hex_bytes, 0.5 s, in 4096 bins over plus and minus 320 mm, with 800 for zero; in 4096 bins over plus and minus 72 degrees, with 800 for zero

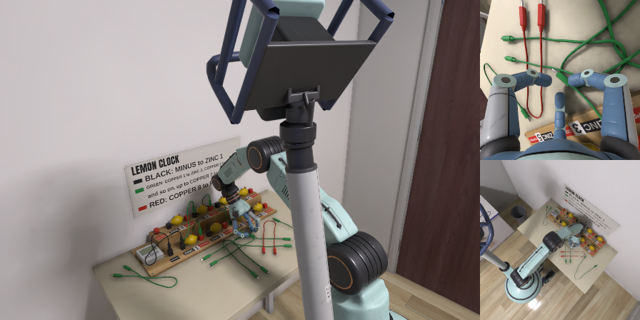R 23 680 998, 45 84 -30, -70 54 47, 29, tips 0 -22 132, 19 11 132, -19 11 132. Base. Camera 697, -1 34 94, 100 4 0

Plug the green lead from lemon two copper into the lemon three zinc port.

7FD8258598007F87F0CCA800800800800800800800800800800800800
